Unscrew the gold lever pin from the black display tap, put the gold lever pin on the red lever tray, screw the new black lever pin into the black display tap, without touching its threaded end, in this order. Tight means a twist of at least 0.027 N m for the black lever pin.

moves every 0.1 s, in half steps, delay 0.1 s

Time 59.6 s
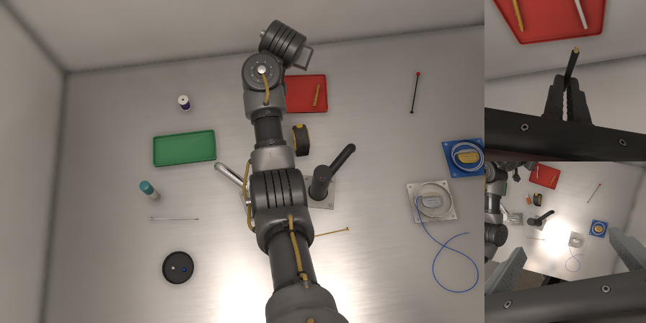C568 R582597329481593533587500549110e640530253 L510710404510586550409488539007e502677303

L468438515518518503500
L483466508
L494488504504502502500
hold
hold
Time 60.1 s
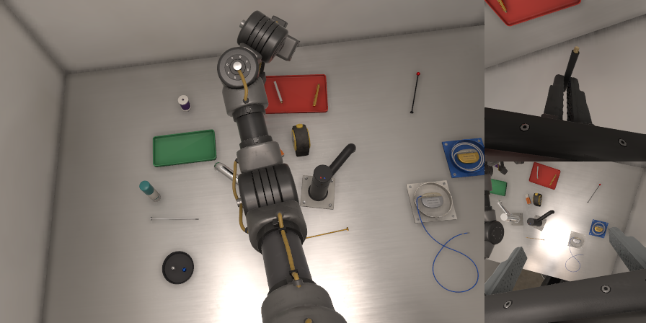C568 R583597329481593533587500549110e640530253 L504700406513580558414481546007e498675304

hold
B497500499
B486500498
B471500495
L499494491 B456500492
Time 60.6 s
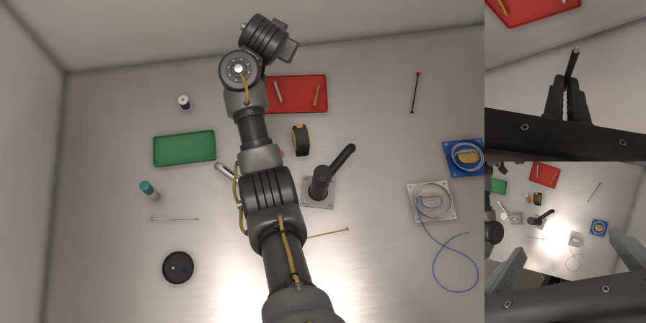C568 R583598328481593532587500549110e640530251 L504701404513581557414481546007e498675302

B447501489
B441501488
B441501490
B444501492
B454500493
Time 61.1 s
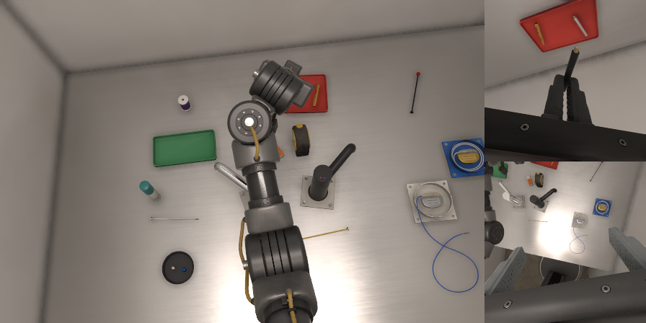C568 R586596295482592534589500546110e641530222 L511699375515580558415480549007e500676278

B466500495
B482500497
hold
hold
hold
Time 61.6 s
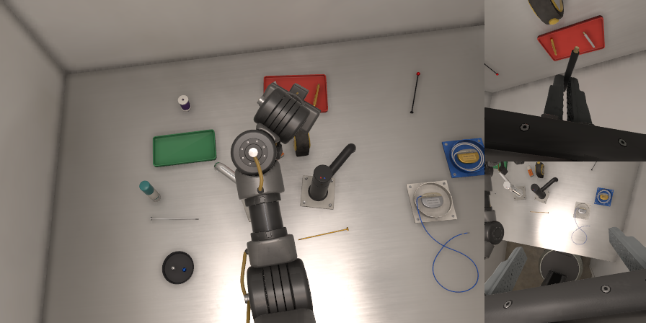C568 R587597284483592534589500545110e641530206 L513699365516580558416480551007e501676264

hold
hold
hold
hold
hold
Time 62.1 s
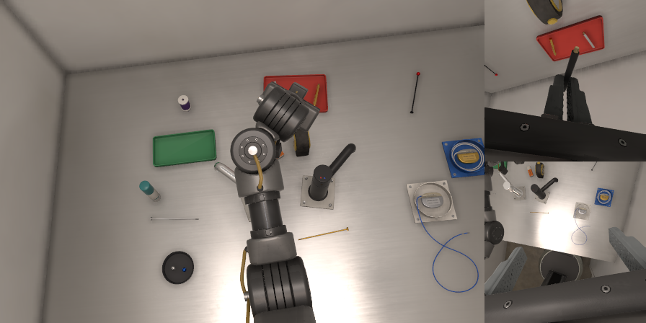C568 R587597284483593534589500545110e641530206 L513700365516580557416480550007e501676264

hold
hold
L499498497502506505500
L499498497509538525500
L501498498516572550500
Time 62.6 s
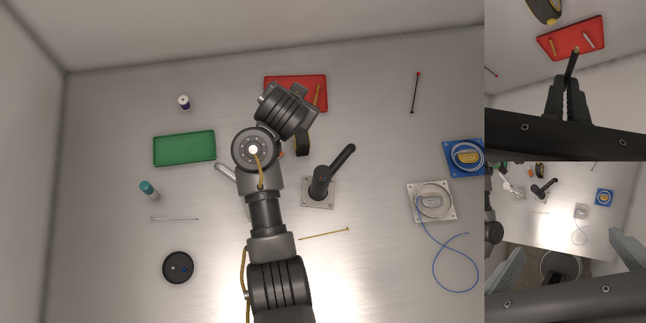C568 R587597285483593534589500545110e641530206 L513700366515580557418478553007e501676264

L499498502519594567500
L500500500520598570500
L498500499520600570500
L499500497519598567500
L498498499521596568500
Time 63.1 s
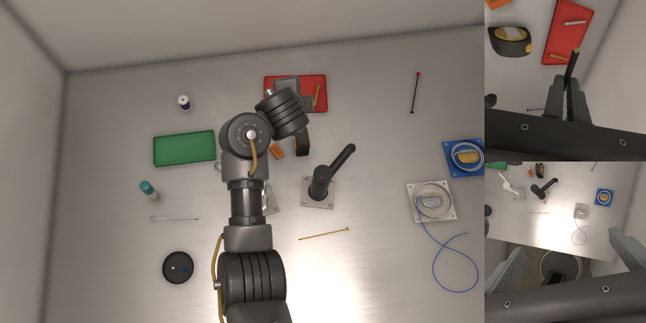C568 R587597285483593534589500545110e641530206 L513700366516580557501442581007e489668267

L499500497520592565500
L498500488512564542500
L497498477501538518500
L495498455493524501500
L492496438489528500500
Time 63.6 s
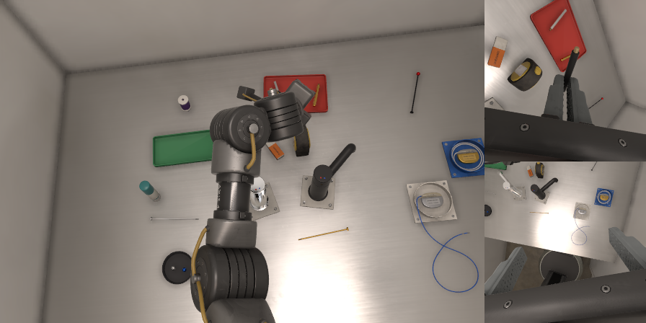C568 R587597285483593534589500545110e641530206 L512700363518581555563447557007e481662268

L491498424487532499500
L491496420486536498500e447476491
L490496415485538500500e425454488
L487496414485538500500e413438485
L485498411483538499500e421440482
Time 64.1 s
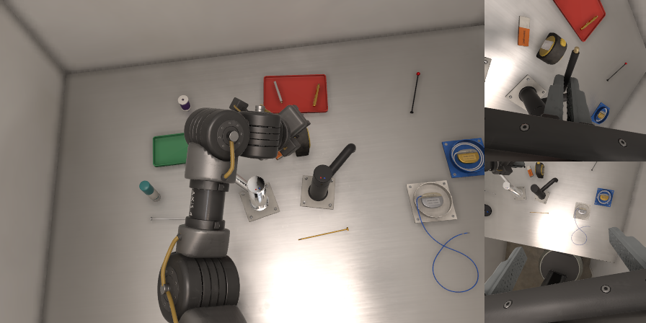C568 R587597285483593534589500545110e641530206 L511699344531586540577452542007e470659265

L485498411484538497500e431446479
L487496412484536497500e442450482
L487496412484536497500e451452483
L487496412483538499500e458454482
L487496414485538500500e463454484
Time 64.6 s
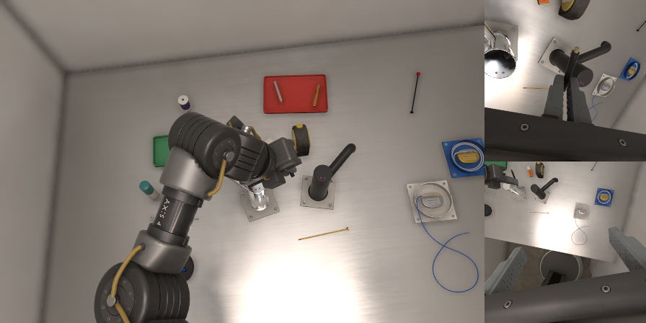C568 R587597285483593534589500545110e641530206 L508699323541589517587456522007e454646259

L487494414485538500500e468456484
L488496417486536498500e474464489
L499504430483534495500e491470501
L515514445481534494500e513480514
L537528470478530491500e544486540
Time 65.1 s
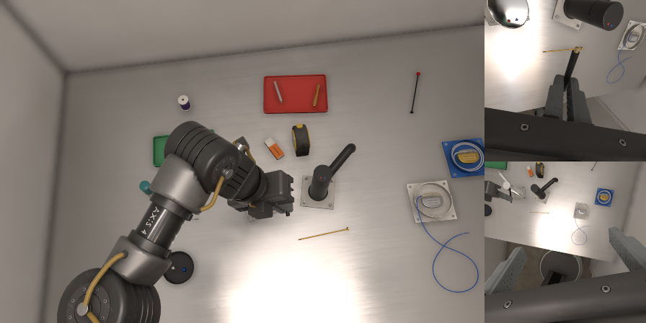C568 R587597285483593534589500545110e641530206 L506699303545589492589455500007e447637256

L554538490477528488500e570488556
L564544503476526485500e593488568
L561544509478524486500e608488568
L548540514482518490500e610492558
L536532517487512495500e606494547
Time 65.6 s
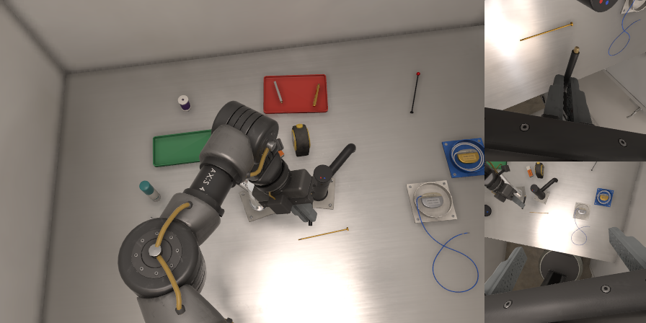C568 R587597285483593534589500545110e641530206 L519709302549579464582444490007e464634269

L519520517494506498500e572496530
L509512515e539494515
L501506509
hold
hold
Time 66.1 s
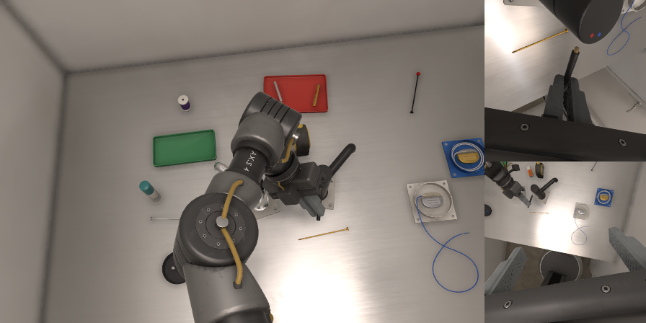C568 R587597285483593534589500545110e641530206 L523713305549577459581442489007e480632277

hold
hold
L506504502
L506508507
L505508509
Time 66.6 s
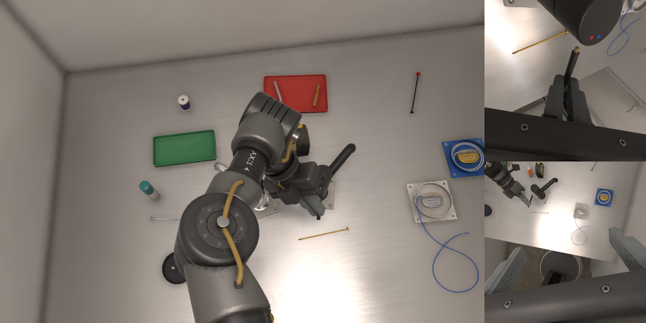C568 R587597285483593534589500545110e641530206 L523713305549577459581442489007e481632277

L503504508e510492502
Le502492501
hold
hold
hold
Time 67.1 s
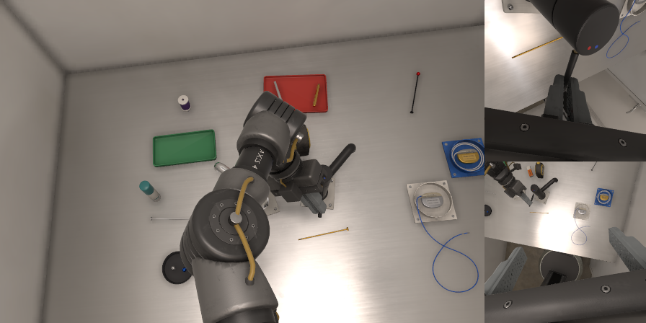C568 R587597285483593534589500545110e641530206 L524714307549577459581442489007e483632278

hold
L501500503
L500500504
L499500506e506492502
L500500504
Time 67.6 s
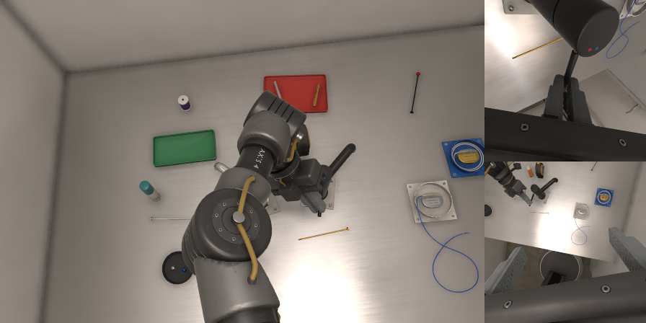C568 R587597285483593534589500545110e641530206 L523714307549577459581442489007e484632278

L500500504
L500500504501500503500
L500500504503500514500
L500500504504498526500
L500500504507500535500e510466502
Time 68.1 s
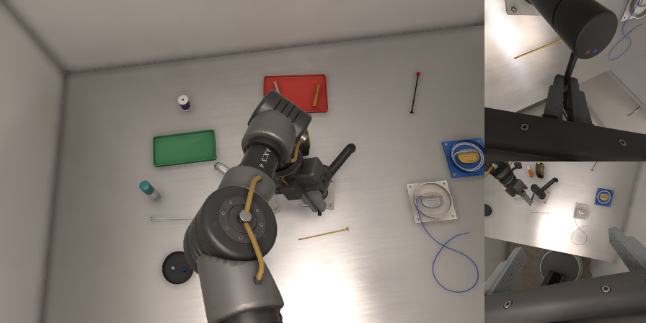C568 R587597285483593534589500545110e641530206 L524714308545580459584447489007e485630278

L500500504508500538500
L500500504508500538500
L500500504507500535500
L500500504507500535500e543476512
L500500504507500535500
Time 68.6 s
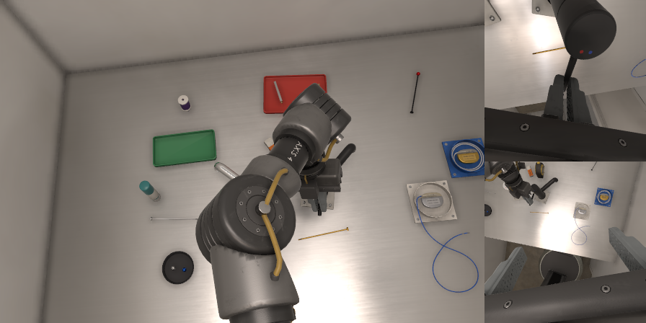C568 R587597285483593534589500545110e641530206 L524714308518591463596476487007e491624280

L500500504508500538500
L501500503507500534500e553484507
L500500500506500522500
L500500496502500510500
hold
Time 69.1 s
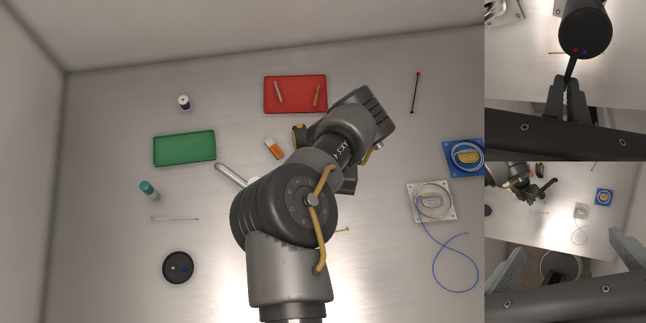C568 R587597285483593534589500545110e641529206 L524714308494594467599501487007e502620282

hold
hold
L500500496
hold
L500500496498500499513
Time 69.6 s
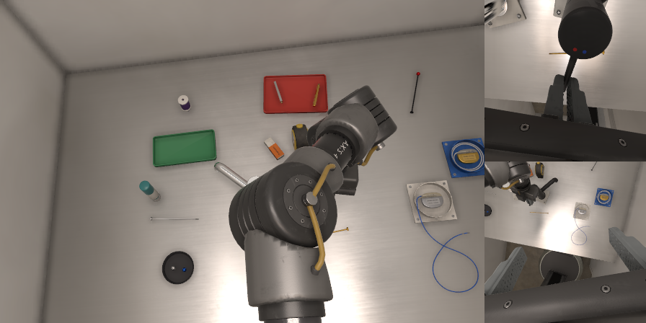C568 R587597285483593534589500545110e641529206 L524714308494594467599502487007e502619282

hold
hold
hold
L499502497506500496500
L498502499517500485500
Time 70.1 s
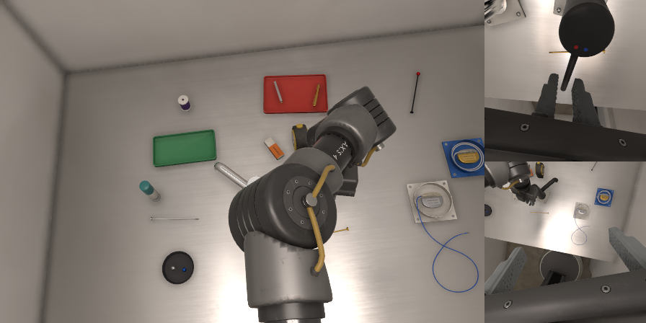C568 R587597285483593534589500545110e641529206 L523714307494594467599501487020e502620282

L497502501527500477500
L497500501531498474500
L500500500532496475500
L502500501531494474500
L504500502531494474500
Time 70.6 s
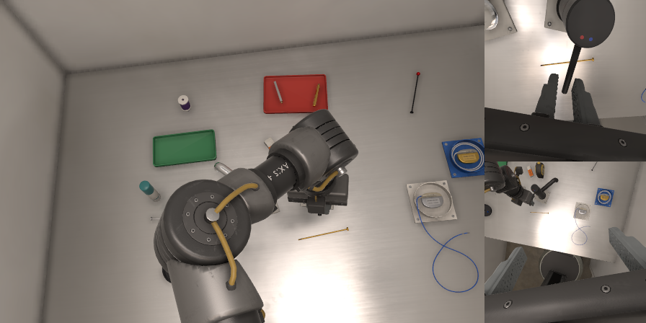C568 R586597285483593534589500545110e641529206 L523715307512599490598487487020e479618277

L504500502531494474500
L502502501531492474500
L499500502531490474500
L500502500531490474500
L502500501531490474500
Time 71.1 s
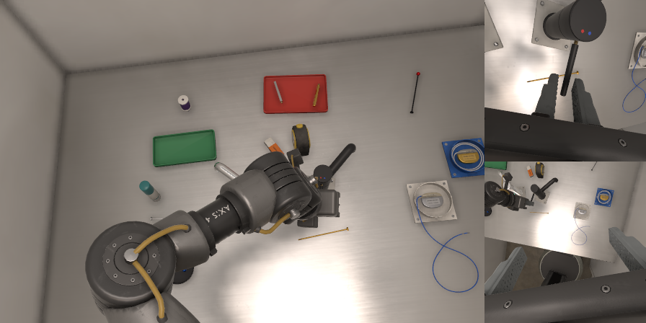C568 R587597285483593534589500545110e641529206 L524715308532593517595470487020e457624266

L502500501529488473500
L502500501529486473500
L502500501528484475500e450540448
L500500500528484475500
L500500500528484475500
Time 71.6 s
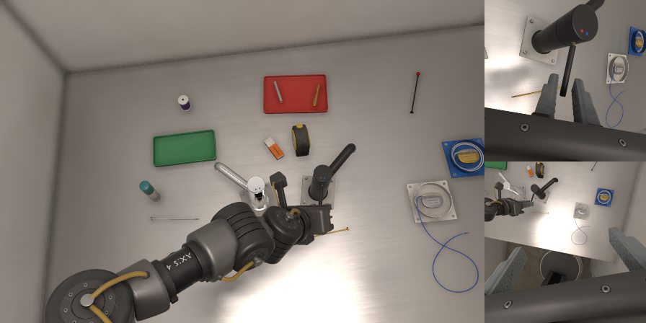C568 R587597285483593534589500545110e641529206 L524715308546577543588454489020e443633253

L500500500528482475500
L502500501528482475500
L502498501526480474500
L500500500526480474500
L500500500525478476500
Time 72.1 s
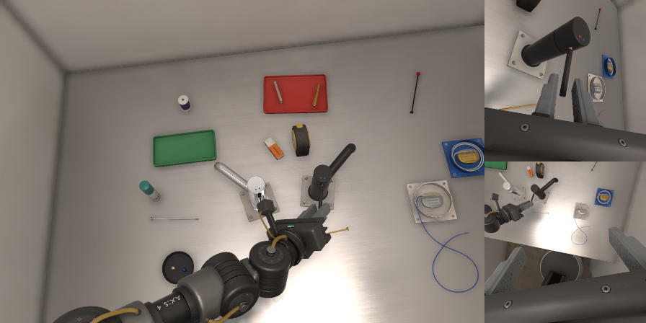C568 R587597285483593534589500545110e641530206 L524714309551555566579439490020e436645241

L500500500524478475500
L502498501524476475500e521566485
L502500501524476475500
L504500500523474477500
L502500501521474476500
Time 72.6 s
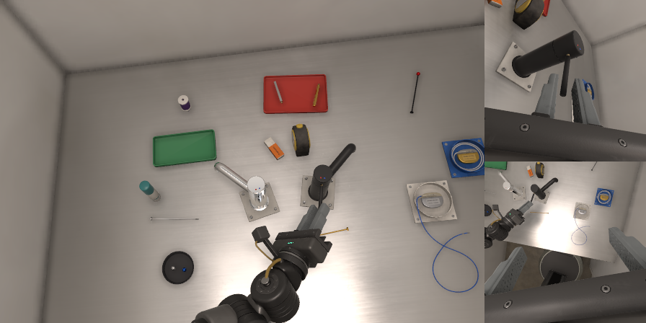C568 R587597285483593534589500545110e641530206 L524714309545531584567427491020e439660236

L502500501521472476500
L501500498521472476500
L503500499518470477500
L503498499518470477500
L504498500516470477500e568580472
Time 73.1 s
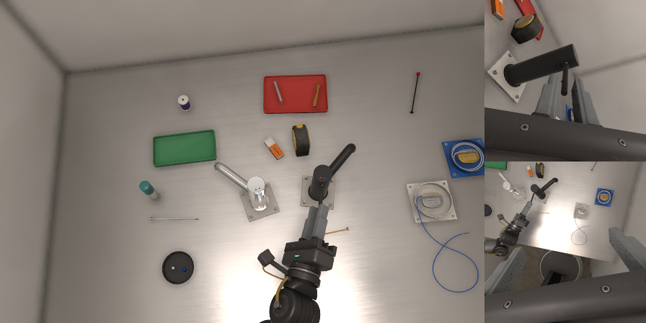C568 R587597285483593534589500545110e641530206 L523714309527509596554416493020e450679232

L503500499507474457500e555574452
L501500498493486423500e532560435
L499500497484494393500
L499500497482500384500
L503500499481502381500
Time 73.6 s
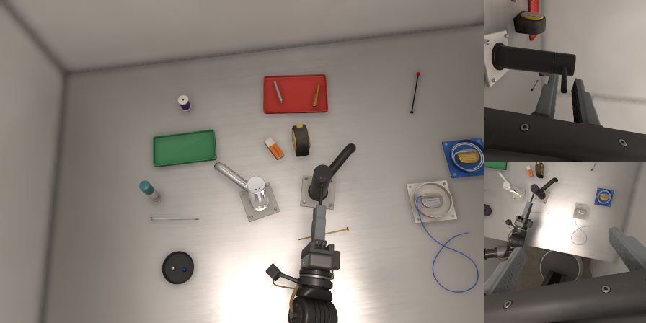C568 R587597285483593534589500545110e641530206 L523713308513500599500400500020e460694221

L502502501481502381500e503508484
L502500501481500381500
L502498501481500381500
L501500498482502379500e502508486
L500500500481502381500
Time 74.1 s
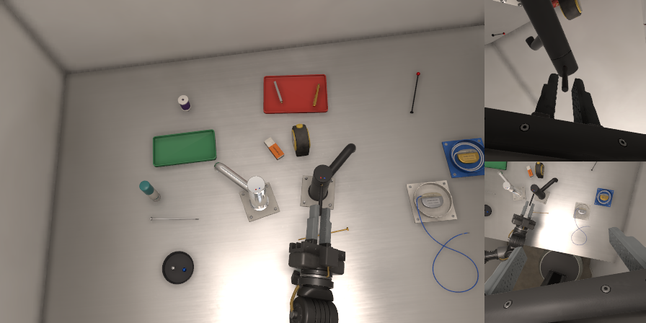C568 R587597285483593534589500545110e641530206 L524714309513500599415449511020e461697216

L498500499481502381500
L500500500479500380500
L501500498481500381500e504508484
L503500499481500381500
L500498500482502379500
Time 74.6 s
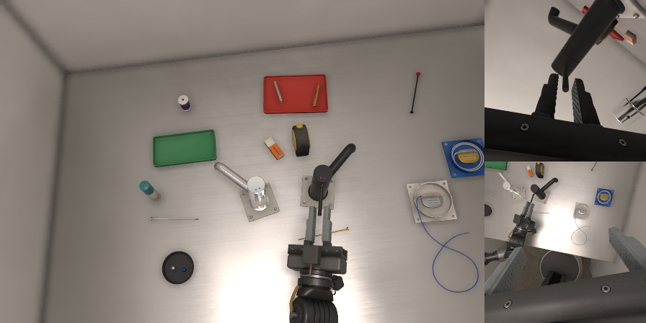C568 R587597285483593534589500545110e641530206 L524714308513500599413547512020e462699212

L500500500482502379500
L498500499481500381500e505508483
L501500498481500381500
L500498500481500381500
L502500501481502381500e508508482
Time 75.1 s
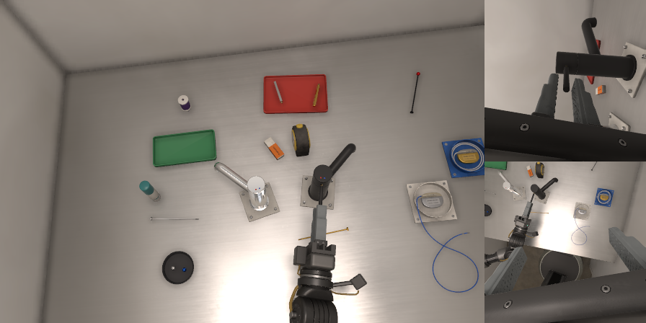C568 R587597285483593534589500545110e641530206 L524714309513500599495600501020e464701207

L500500500481502381500
L500500500481500381500e508508482
L498500499485500398500
L500500500490500426500
L501502498492500453500
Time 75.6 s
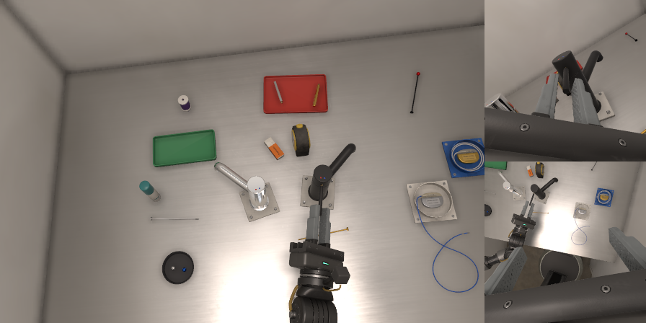C568 R587597285483593534589500545110e641530206 L524714309514500599578561489020e466703203

L504498500493500465500e526520463
L506498502495502465500e569542419
L502500501495500465500e612554389
L497500497495500465500e640548390
L496500494496500474500e614528427
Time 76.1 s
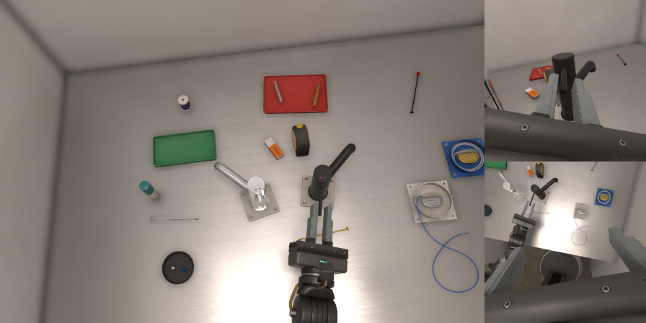C568 R587597285483593534589500545110e641530206 L524714309514500599594533487020e479710189

hold
hold
hold
hold
L500500504500500500496
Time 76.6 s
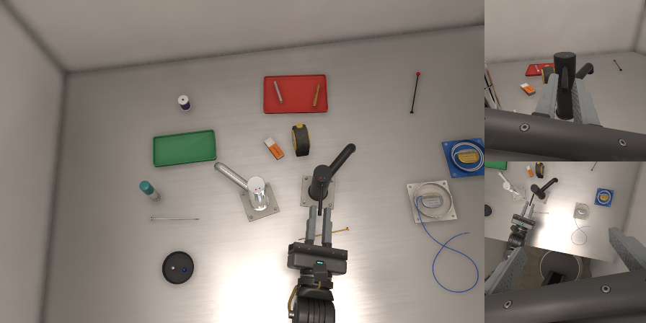C568 R587597285483593534589500545110e641530206 L524714309514500599596525487020e493714180

L501500509500500500480
hold
hold
hold
L499500506501500507500
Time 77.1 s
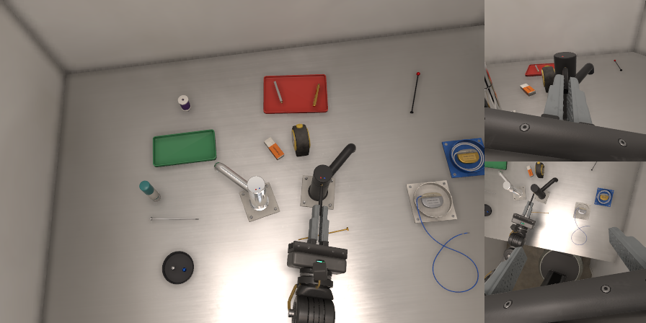C568 R587597285483593534589500545110e641530206 L524714309514500599596525487007e493714181

L499500506507500544500
L499500506514498584500
L499500506519498610500
L499500506518500616500
L499500506517500618500
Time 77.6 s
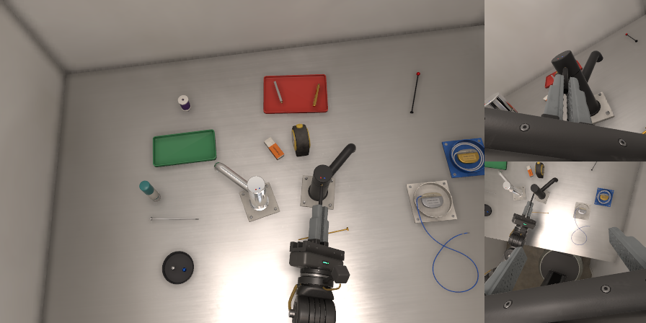C568 R587597285483593534589500545110e641530206 L524714309513500599568573491007e490713182

L499500506517500618500
L499500506518498616500
L499500506520500617500e468490525
L498500506520500617500
L499500506518500616500
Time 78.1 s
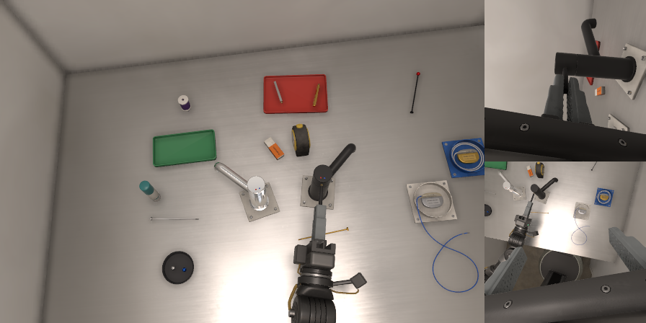C568 R587597285483593534589500545110e641530206 L524714309514500599476597504007e483712186

L499500506518498616500
L499500506519498619500e473490528
L499500506519498619500
L498500506520500617500
L498500506519500614500
